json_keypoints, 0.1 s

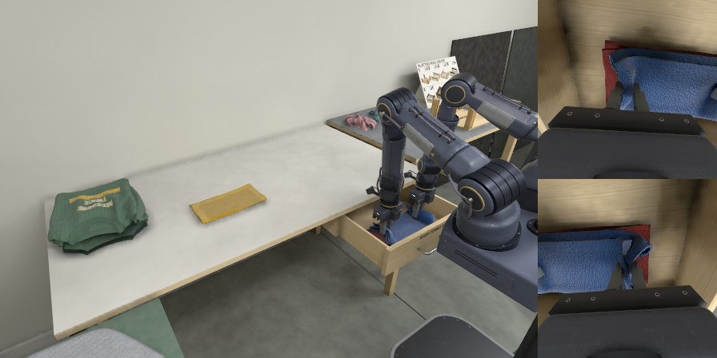R 405 -96 736, -1 6 -100, 0 -100 -6, 14. L 406 94 736, -1 -6 -100, 0 -100 6, 19. Base. Camera -249 1026 1589, 74 -45 -50, -54 -84 -3
{"right": {"points": [405.5, -102.4, 855.5, 404.7, -78.6, 736.6, 404.8, -112.7, 734.7]}, "left": {"points": [406.6, 100.7, 855.8, 405.9, 74.4, 737.1, 406.0, 113.4, 734.9]}, "base": [0.0, 0.0, 0.000]}

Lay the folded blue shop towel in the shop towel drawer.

{"right": {"points": [405.4, -103.2, 855.9, 404.7, -73.5, 737.3, 404.7, -119.5, 734.8]}, "left": {"points": [405.5, 101.8, 855.2, 405.6, 70.5, 736.8, 405.8, 119.5, 734.0]}, "base": [0.2, -0.1, 0.000]}
